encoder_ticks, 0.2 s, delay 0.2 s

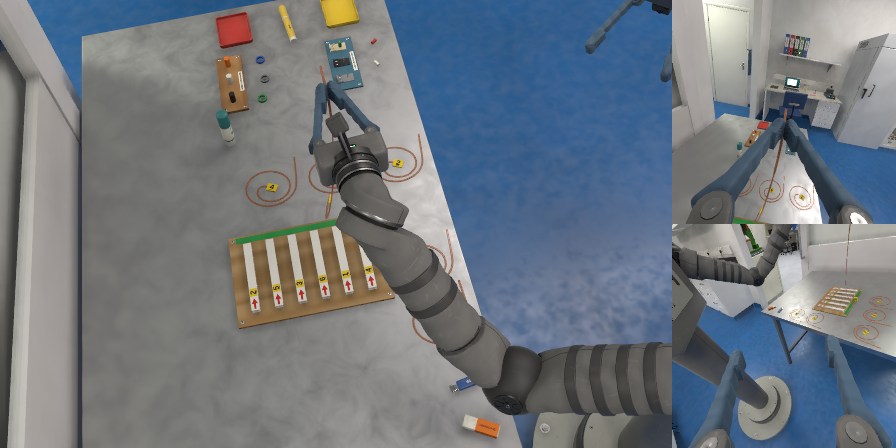R joints -6 49 35 122 -97 116 -82, 349 -306 286, 17 89 -43, 98 -21 -6, 124. L joints 54 12 -11 87 -135 72 -46, 745 66 433, 63 -77 -9, -78 -63 0, 0. Camera 340 752 1326, 28 -45 -85, -91 -42 -8
1985,2606,2448,3439,948,3364,1119,124,2662,2184,1920,3038,517,2869,1520,0

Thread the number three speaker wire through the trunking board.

1985,2607,2447,3439,948,3364,1119,124,2724,2268,1973,2870,649,2926,1340,0
